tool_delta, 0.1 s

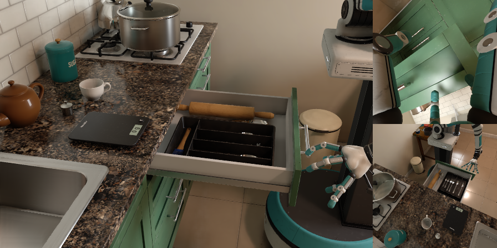R 398 743 911, -80 58 18, -56 -82 12, 123, tips 0 -70 147, 109 -35 133, 41 56 147, -41 56 147, -113 -36 129. Camera 788, -1 52 85, 100 1 0

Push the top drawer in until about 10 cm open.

R500502503500500500501t500500500i504499496m500500500r500500500l500500500
